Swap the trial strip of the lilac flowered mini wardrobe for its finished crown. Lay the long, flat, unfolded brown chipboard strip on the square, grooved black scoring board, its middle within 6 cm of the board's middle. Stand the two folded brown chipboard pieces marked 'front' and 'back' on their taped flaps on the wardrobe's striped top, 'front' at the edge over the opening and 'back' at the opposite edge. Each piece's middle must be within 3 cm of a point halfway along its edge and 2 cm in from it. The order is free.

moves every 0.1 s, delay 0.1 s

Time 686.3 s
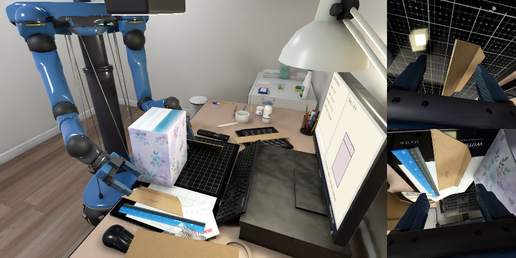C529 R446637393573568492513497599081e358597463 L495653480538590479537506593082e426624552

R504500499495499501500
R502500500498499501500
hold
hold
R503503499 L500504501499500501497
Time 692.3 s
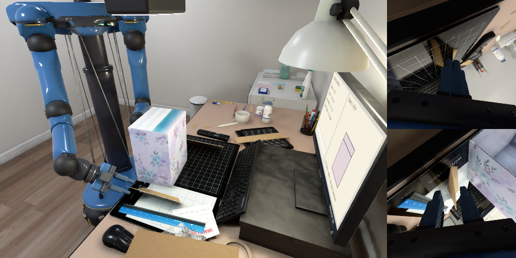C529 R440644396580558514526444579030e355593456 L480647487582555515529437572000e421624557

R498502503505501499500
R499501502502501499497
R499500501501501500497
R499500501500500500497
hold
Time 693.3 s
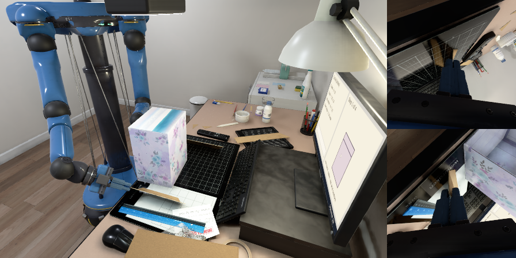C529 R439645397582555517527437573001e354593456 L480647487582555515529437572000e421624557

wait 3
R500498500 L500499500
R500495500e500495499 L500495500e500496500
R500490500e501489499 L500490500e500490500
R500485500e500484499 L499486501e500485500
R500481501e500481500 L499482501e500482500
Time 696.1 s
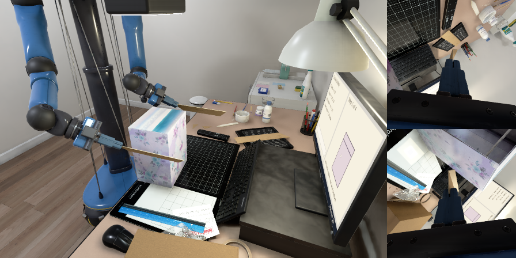C529 R439597397582555517527437573000e354547456 L480598487582555515529437572000e421578557

R500480500e500480500 L500479501e500480500
R500482500e500480499 L500482501e500481500
R500484500e500479499 L500485500e500481500
R500488500e501481499 L500489500e500483500
R500494500e500489499 L500493500e500490500
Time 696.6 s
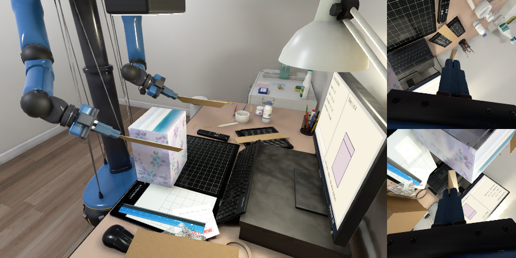C529 R439586397582555517527437573000e354535456 L480588487582555515529437572000e421567557

hold
R500499500
hold
hold
L499498499500502500500
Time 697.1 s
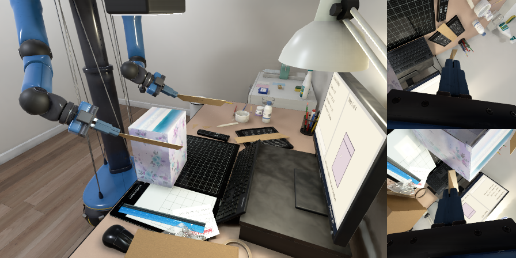C529 R439585397582555517527437573000e354533456 L480587487582555515529437572000e421564557

L498497498500504500500
L496495497500508500500
L495493495499511499500
L494491493499514499500
L493490492500516499500
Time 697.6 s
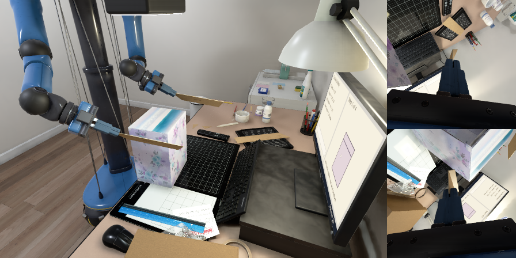C529 R439585397582555517527437573000e354533456 L478584485584554503538437568000e420564561

L492490492500518499500
L492490492500518499500
L492490491500517499500
L492490491499518499500
L492490492499518500500
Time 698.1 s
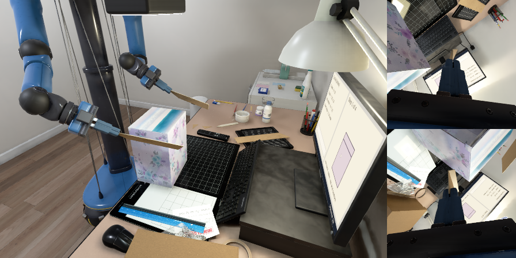C529 R439585397582555517527437573000e354533456 L473579480581553475558437551000e419564572

L491491492500518500500
L490493491500518499500
L490494492500517500500
L490495492500517500500
L490497492500518500500
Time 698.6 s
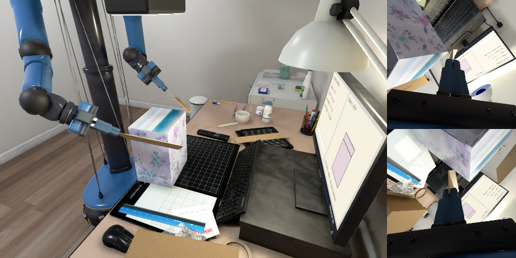C529 R439585397582555517527437573000e354533456 L468575475568553449572437529000e417562581

L490498492500518500500
L489499492500518500500
L489499492500518500500
L489501493501517500500
L489501494501517500500
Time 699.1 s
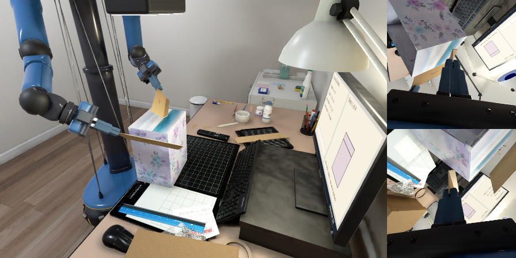C529 R439585397582555517527437573000e354533456 L462574471546554430577436502000e412560586

L489501494500517500500
L490501494500515501500
L492501495501513501500
L494500497500509500500
L496500498500506500500
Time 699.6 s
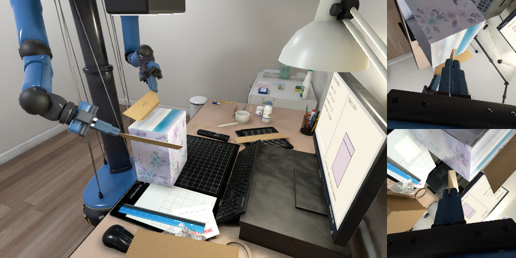C529 R439585397582555517527437573000e354533456 L457575467525555420575437480000e408560584

hold
hold
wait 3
L499499501
hold
hold
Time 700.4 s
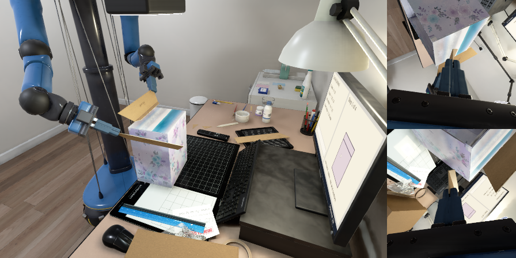C529 R439585397582555517527437573000e354533456 L456575467522555419574437477000e407560584

L500500501
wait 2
L500501500
L500504500500500501500
L500507500501500502500
L500510500
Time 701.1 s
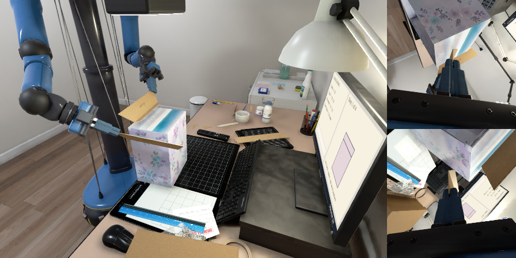C529 R439585397582555517527437573000e354533456 L456577467521556420575438477000e407560584

L500511500
L500512500
L500510500
L500508501
L500506501501500501500
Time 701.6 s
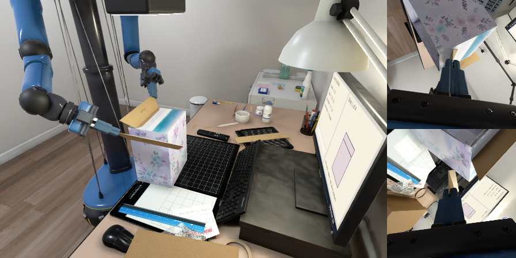C529 R439585397582555517527437573000e354533456 L456582467521556420575438477000e407560584

L500505500
L501505500
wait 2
L501504500501500500500
L500504500500500499500
hold
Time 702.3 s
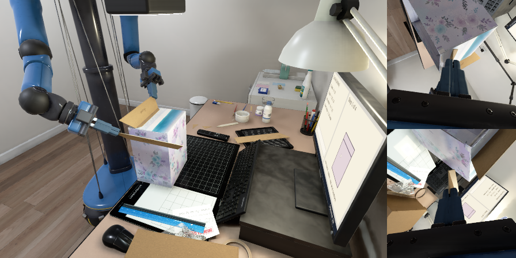C529 R438585397582555517527437573000e354533456 L456582467521555419575438478000e407560585

L500503500501500500524
R500500500
hold
hold
hold
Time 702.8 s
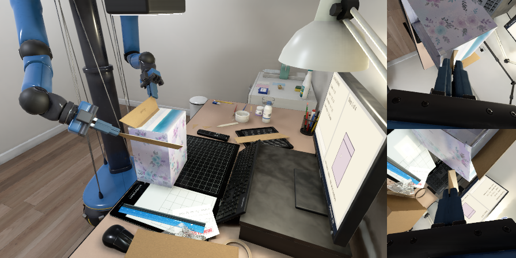C529 R439585397582555517527437573000e354533456 L456583467522555419574437478016e407560585

hold
hold
hold
R499499498499499500500 L500498502
R498498496497497500500 L499496505500500500503
R497496493494495500500 L497492508
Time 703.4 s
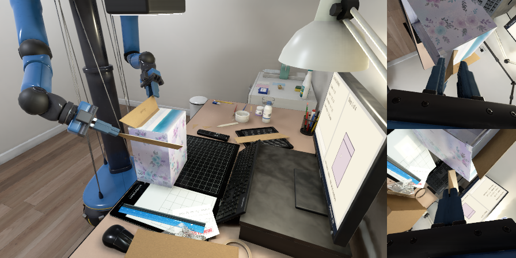C529 R438585397582555517526438574000e354532455 L456583468522555419574437477024e406559585

R495495492492493500500 L496487509
R492492491490490500500 L494483506501501501500
R491488491489488500500 L492479501503503502500
R490484492488488500500 L491475490504505503500
R488482494489487500500 L490473479505507505500
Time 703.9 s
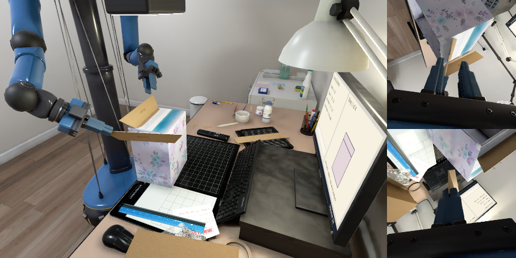C529 R435580392578558521512453587000e355525449 L453574470518558420575439473027e406559587

R487481496489486500500 L489474469507509506500
R487478496490486499500 L491477462509510507500
R487479496490486499500 L495481458510511507500
R488479495490486499500 L498484456510512507500
R488481496491486500500 L501485455510512508500
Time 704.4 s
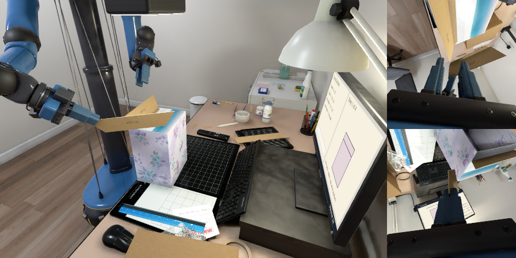C529 R428569390572563528487472595000e353521446 L449561451497570429574454452027e421564558

R488481495491485500500 L503485455510511508500
R488481495490485499500 L503483457510511507500
R488481496490487499500 L502480458509512507500
R489484497492489500500 L500478460509512508500
R491486497493490500500 L499479462510511507500
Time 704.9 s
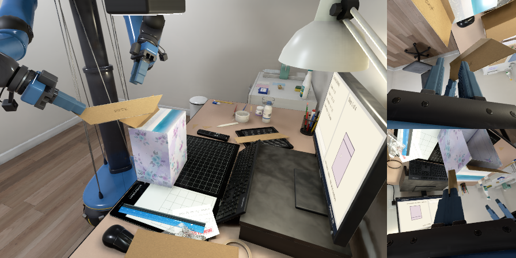C529 R421559387565568534462490592000e353513441 L450552426472580447566476429027e438553520

R493489498495493500500 L499484463510511507500
R495493499497496500500 L499490464510511507500
R498496500498498500500 L500497469509510506500
L501502475507508505500
L501504482504505504500
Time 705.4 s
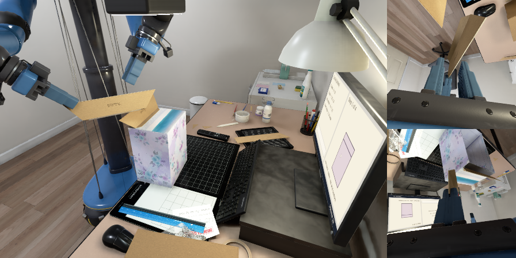C529 R418555386561571535453496588000e352510439 L450546407452583471551499414027e448530494

L501503489502503502500
L501502496501501501500
hold
hold
R500499500
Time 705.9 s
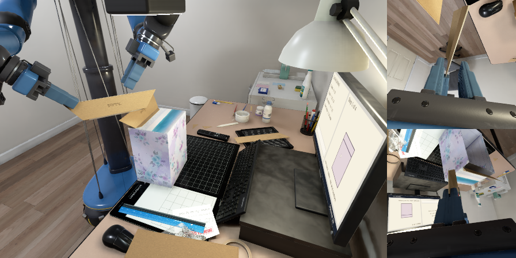C529 R418555386561571535453496588000e352510439 L450547403448582476547504412027e451521488

hold
L500501500
L499503500
L498505500
L497508500
